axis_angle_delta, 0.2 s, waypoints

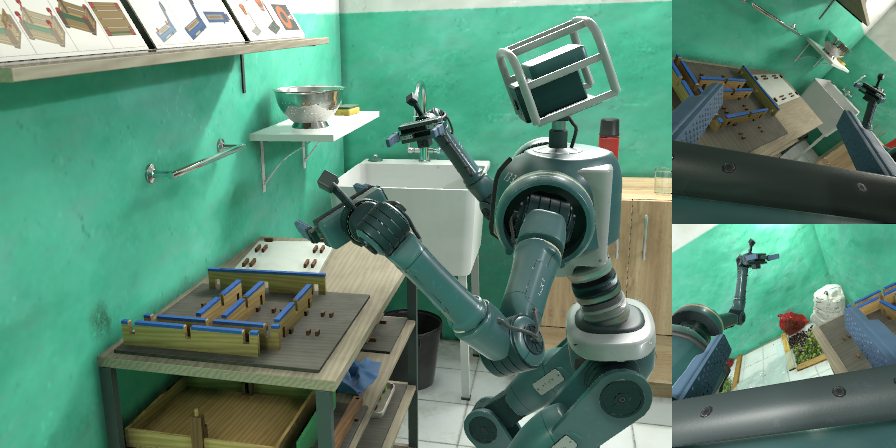R 383 -244 393, 12 99 -7, 97 -13 -22, 110. L 396 453 380, 60 -80 -7, -71 -57 42, 110. Base. Camera 48 1635 681, 27 -93 -26, -96 -27 -3

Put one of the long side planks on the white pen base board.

right position: 0.0 0.0 0.0; rotation: 0.05 0.21 -0.98 0.1
left position: 0.1 0.0 0.0
base: 1.4 -0.6 6.9
